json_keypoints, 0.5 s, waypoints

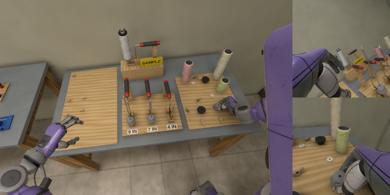R 411 -388 33, 43 20 -88, 42 -91 0, 20, tips 15 21 125, 15 68 125, 6 43 72, -10 40 64. L 550 335 312, 27 -53 -81, -58 58 -57, 51, tips 15 -14 124, 24 -80 125, 6 -79 125, -10 -40 66. Base. Camera 212 189 861, 49 -24 -84, -51 -86 -6
{"right": {"points": [358.9, -411.8, 138.6, 402.2, -370.3, 32.8, 419.0, -406.4, 33.0], "thumb": [15.3, 21.0, 124.5], "index": [15.4, 68.3, 125.5], "middle": [6.2, 43.4, 72.1], "ring": [-9.8, 40.5, 63.8]}, "left": {"points": [517.4, 397.7, 408.7, 529.7, 355.1, 291.7, 570.4, 314.0, 332.3], "thumb": [15.1, -13.8, 124.3], "index": [23.8, -79.5, 125.2], "middle": [6.0, -79.4, 125.3], "ring": [-10.0, -40.3, 66.0]}, "base": [0.0, 0.0, 0.000]}

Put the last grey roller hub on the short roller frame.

{"right": {"points": [370.9, -389.2, 183.6, 414.4, -350.9, 77.9, 426.4, -372.6, 77.8], "thumb": [15.9, 29.0, 123.1], "index": [16.1, 60.6, 123.9], "middle": [6.3, 43.5, 66.3], "ring": [-9.8, 40.5, 59.5]}, "left": {"points": [517.3, 397.6, 408.9, 529.5, 355.0, 292.0, 570.2, 313.9, 332.5], "thumb": [15.1, -13.9, 124.3], "ring": [-10.0, -40.3, 66.1]}, "base": [0.2, 0.1, 0.000]}
